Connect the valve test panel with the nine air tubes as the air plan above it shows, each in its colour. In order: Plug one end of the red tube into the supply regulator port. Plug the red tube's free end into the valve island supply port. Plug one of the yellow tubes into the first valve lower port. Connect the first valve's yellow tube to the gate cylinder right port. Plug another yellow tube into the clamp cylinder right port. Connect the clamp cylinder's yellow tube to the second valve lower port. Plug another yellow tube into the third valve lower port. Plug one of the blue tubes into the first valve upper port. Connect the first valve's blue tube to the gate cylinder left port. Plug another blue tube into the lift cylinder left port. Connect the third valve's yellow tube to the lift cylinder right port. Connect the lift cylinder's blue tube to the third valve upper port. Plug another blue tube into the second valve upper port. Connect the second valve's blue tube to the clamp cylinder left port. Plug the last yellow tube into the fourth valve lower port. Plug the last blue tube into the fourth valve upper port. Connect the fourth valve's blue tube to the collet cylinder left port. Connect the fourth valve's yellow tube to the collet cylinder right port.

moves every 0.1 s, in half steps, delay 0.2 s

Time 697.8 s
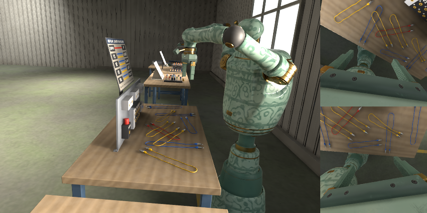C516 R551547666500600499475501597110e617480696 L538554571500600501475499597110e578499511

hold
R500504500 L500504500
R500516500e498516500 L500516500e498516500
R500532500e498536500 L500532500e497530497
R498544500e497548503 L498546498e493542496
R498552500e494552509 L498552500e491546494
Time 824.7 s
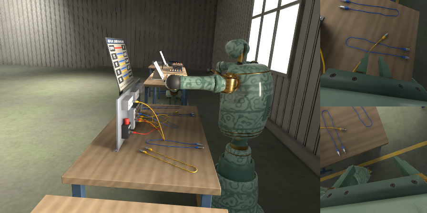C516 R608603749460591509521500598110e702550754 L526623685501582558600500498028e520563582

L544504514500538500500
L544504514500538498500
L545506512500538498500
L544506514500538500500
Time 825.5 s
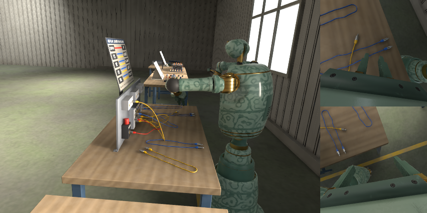C516 R608603749460591509521500598110e702550754 L545626691533582547582500443028e520570593

L543506511500538500500
L541504511500538500500
L541504511500536500500e513506546
L541508511500536500500e514506546
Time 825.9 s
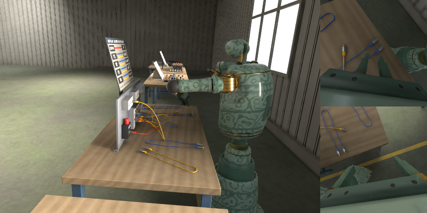C516 R608603749460591509521500598110e702550754 L555628694546582535562500421028e522573602

L537512508500538500500e516510547
L531518507500538500500
L526526504500538500500
L522530501500536500500
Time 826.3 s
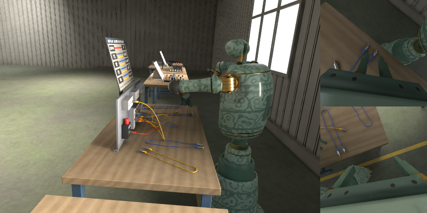C516 R608603749460591509521500598110e702550754 L563630696554582521536500407028e525575612

L520532500500534500500
L514526501500528500500
L508518500500520500500
L504510499500510500500
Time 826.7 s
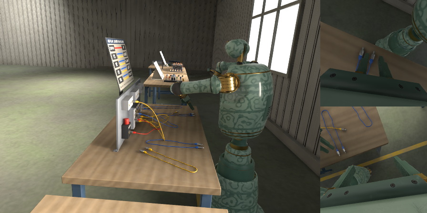C516 R608603749460591509521500598110e702550754 L568637696558581505510499400028e530580621

hold
hold
L500500500
L500508500
L502518498
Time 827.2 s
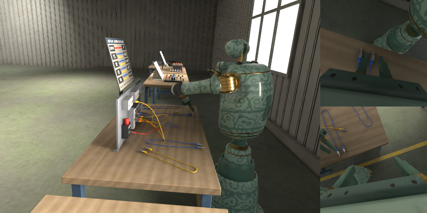C516 R608603749460591509521500598110e702550754 L569639696558581501503499400028e533582624

L505530497
L505538497
L502536498
L500530500502502500500
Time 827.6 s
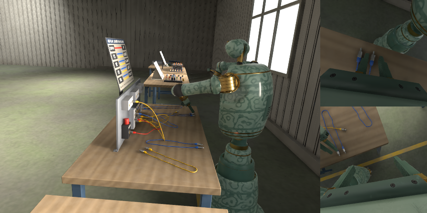C516 R608603749460591509521500598110e702550754 L569643696558581501503499400028e534585624

L502522500
L500514500500500500500
L500506498
L500506498
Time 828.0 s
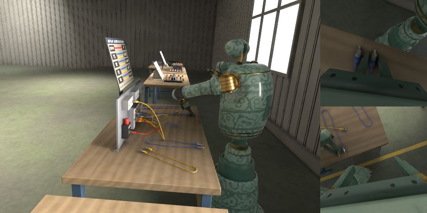C516 R608603749460591509521500598110e702550754 L570650696559581501502500400028e535589625

hold
hold
L500506498500500500472
hold
hold
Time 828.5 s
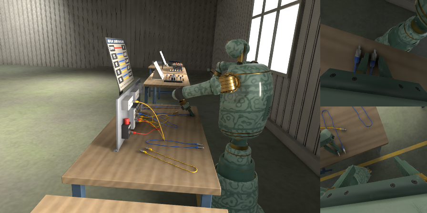C516 R608603749460591509521500598110e702550754 L570650696559581501502500400028e536589625

hold
L502502500
L502492500
L498478500500496502500e490480498
L494462499500492500500e484470490
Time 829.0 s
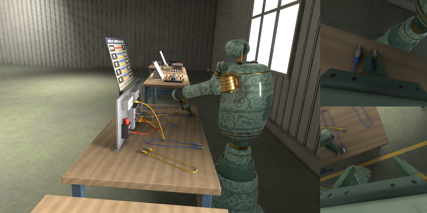C516 R608603749460591509521500598110e702550754 L570650696559581501502500400013e535589625

L487458495500486500500
L477464493500476500500
L471472494500468498500
L467476493500464498500
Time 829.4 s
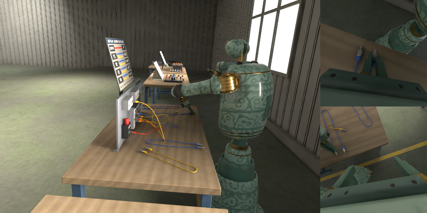C516 R608603749460591509521500598110e702550754 L568643696558581505509500400012e532584622

L465476492500462500500
L465476492500462500500
L463476492500464500500
L463476492500462500500
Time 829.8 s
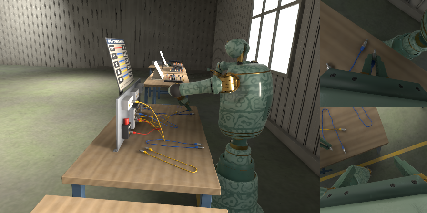C516 R608603749460591508521500598110e702550754 L561637695555581521535500406012e527581612

L465478492500462500500
L463478492500464500500
L463476492500462500500e488472463
L463478492500462500500e490470463
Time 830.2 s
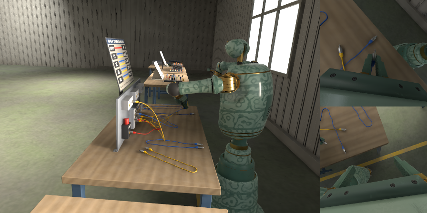C516 R608603749460591508521500598110e702550754 L553632693547581535560500420012e523577602

L461478490500462500500e493472466
L461476490500462500500
L463476490500464500500
L461478490500464500500
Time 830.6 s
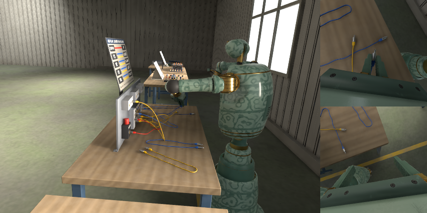C516 R608603749460591508521500598110e702550754 L544628691534581547581500441012e521571594

L459478491500462500500
L461476490500462500500
L462476488500462502500
L462476488500462500500
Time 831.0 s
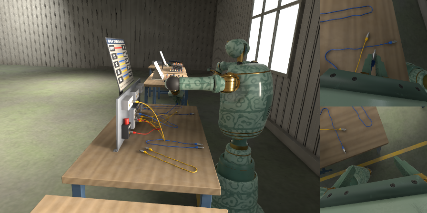C516 R608603749460591509521500598110e702550754 L535623689519581555594500467012e520566587

L460478487500462500500
L460478487498462500500
L460476487498462500500
L462476488500462500500
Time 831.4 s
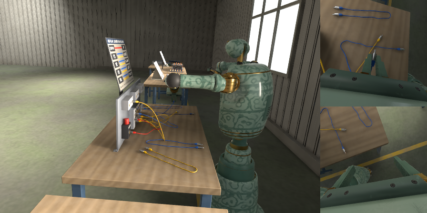C516 R608603749460591509521500598110e702550754 L526618686502581559600500496012e520560583

L462478488500462502500e502474498
L460478487500462502500e502474498
L460476485500462500500e502478498
L460476485500462500500e503478505
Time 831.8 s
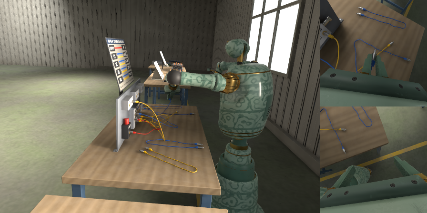C516 R608603749460591509521500598110e702550754 L519613684488581557598500521012e520555581

L463478484500462500500
L463476484500462500500
L463478484498462502500
L460476485498462502500
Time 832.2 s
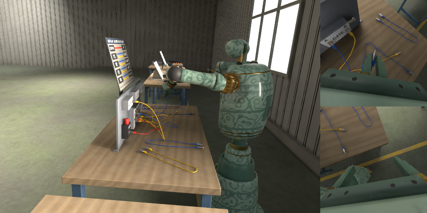C516 R608603749460591509521500598110e702550754 L509607680470581550586500552012e521551581

L463476484500462500500
L463478482500462500500
L463476482500462500500
L463476484500462500500
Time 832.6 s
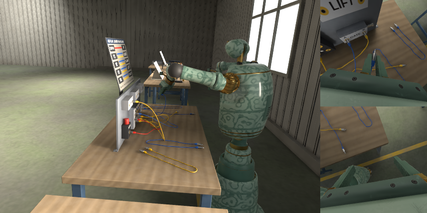C516 R608603750460591509521500598110e702550754 L500603677457581539567500574012e522546584

L463478484500462502500
L463478482498462502500
L465476482500462500500
L465476482500462500500
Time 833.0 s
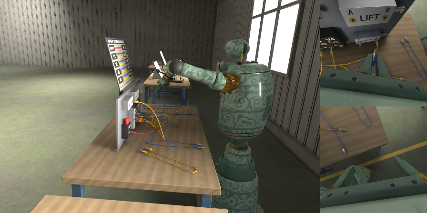C516 R608603749460591509521500598110e702550754 L492598673447581525543500590012e523542588

L465480484500466502500
L466488486500472502500
L469498491500482500500
L476504497500492500500
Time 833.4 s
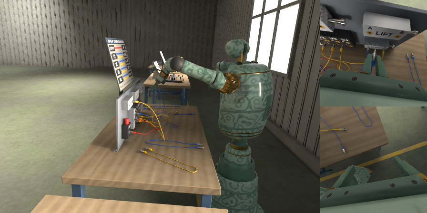C516 R608603749460591509521500598110e702550754 L484593669442581509516500599012e525538593

L486504497e500500508
hold
L500498500500500500500
hold
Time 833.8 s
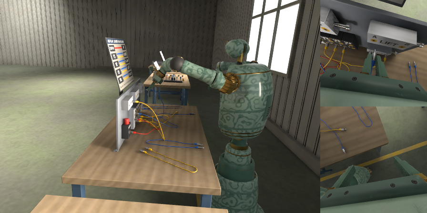C516 R608603749460591509521500598110e702550754 L478593668442581504507500600012e525538596

hold
L493498494500498500500
L484498488
L478500489
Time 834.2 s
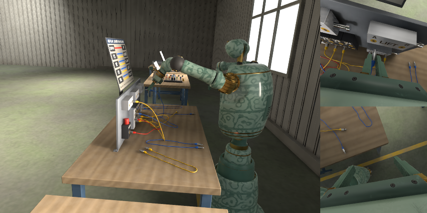C516 R608603749460591509521500598110e702550754 L478593668442581504507500600012e525538596

L475500493
L476500497
L480500500
L482498500
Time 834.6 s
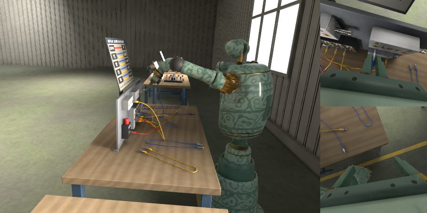C516 R608603749460591509521500598110e702550754 L474593666442581503506501600012e524539595

L482498500
L479498502502500502500
L479498502
L479498502
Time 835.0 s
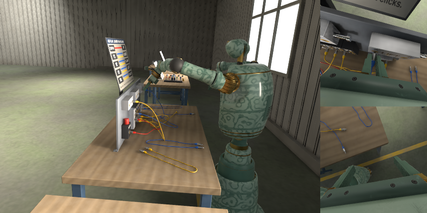C516 R609603749460591509521500598110e702550754 L470593666442582503506501600012e524541596

L484500500
L494500499
L500500498
hold
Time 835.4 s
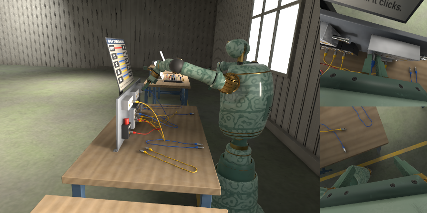C516 R609603749460591509521500598110e702550754 L469593666443582503506500600012e524541597

hold
hold
L500500500500500500513
hold
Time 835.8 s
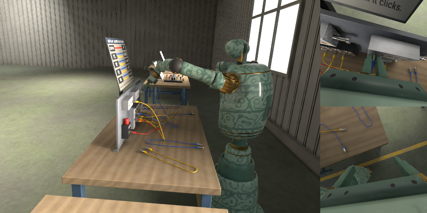C516 R608603749460591509521500598110e702550754 L469593666441581504506500600012e524541596

hold
hold
L504494499
L511488498
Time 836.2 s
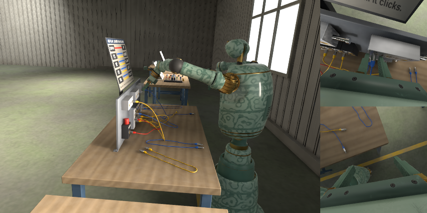C516 R608603749460591509521500598110e702550754 L468594666442581504506500600025e524541596

L521478498
L531468499
L540472503500504500500
L543484511500512500500
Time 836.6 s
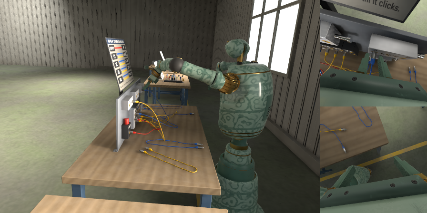C516 R608603749460591509521500598110e702550754 L470592666441581504506500600025e524539595

L546506524498520500495
L547526537498528500500
L548538543500534498493
L549542546500536498500e493522503
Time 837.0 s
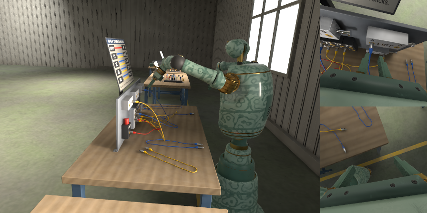C516 R608603749460591509521500598110e702550754 L480588669442581508515500599024e525536594

L549544546500536500496e494522509
L551546546500536500500e494524509
L552544544502536500496
L550544544502536500500
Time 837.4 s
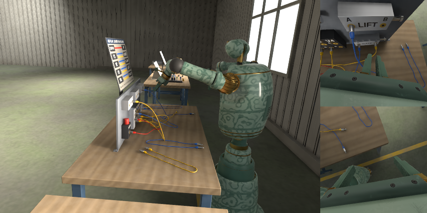C516 R608603749460591509521500598110e702550754 L491597679446581523540501592013e524541595

L550544544500536498500
L552546544500536498500
L552544544502538500500
L552542544502538500500
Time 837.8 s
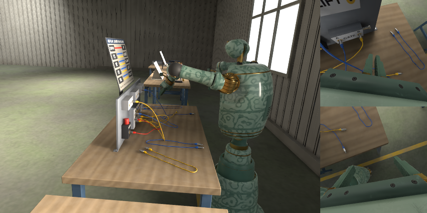C516 R608603749460591509521500598110e702550754 L502607689455581537564501577008e523548598

L552544544500536500503
L552544544500536500503
L552544542502536500496e505530526
L552544542502536498500
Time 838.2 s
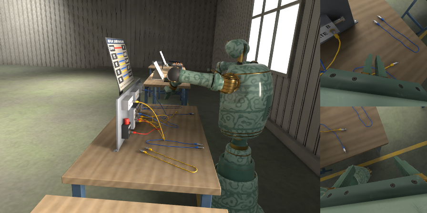C516 R608603749460591509521500598110e702550754 L513618699467581548583501556011e522556603

L552542542502536498500
L553544540500536500500
L551544540500536500500
L547540537502534500500
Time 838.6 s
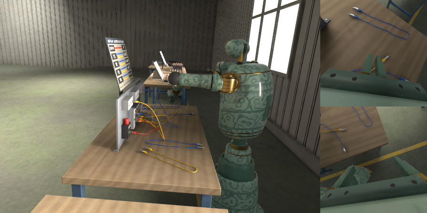C516 R608603749460591509521500598110e702550754 L523626708480581555594500535011e524563610

L538532531502526500500
L528522520500518500500
L516512510500510500500
L507504504
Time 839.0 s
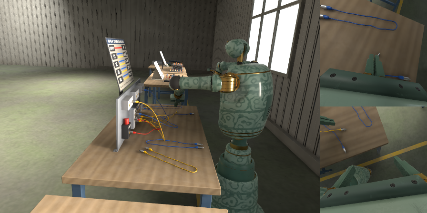C516 R608603749460591509521500598110e702550754 L535637718496581559600500507004e527570617

hold
hold
L500504498500500500507
L500508498500500500521
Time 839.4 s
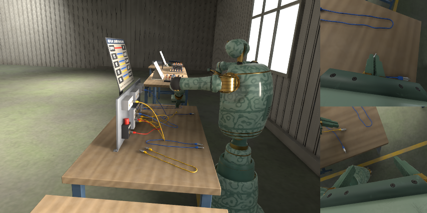C516 R608603749460591509521500598110e702550754 L537638719498581559600500502004e528572618

L500514498502500500500
L500520498502500500511
L500524498502498498500
L500524498
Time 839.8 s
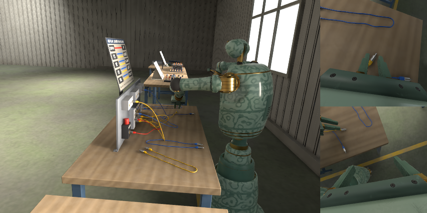C516 R608603749460591509521500598110e702550754 L537641719498580559600501502035e528573618

L500526498
L500528500
L500524500
L500516498e503506505
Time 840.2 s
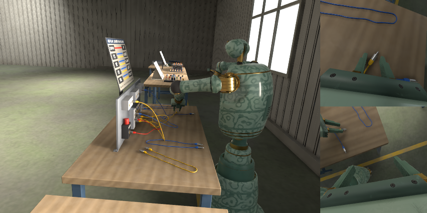C516 R608603749460591509521500598110e702550754 L537647719498580560600500503035e528577618

L502508498e502500502
Le502502502
L500506500500500500500
hold
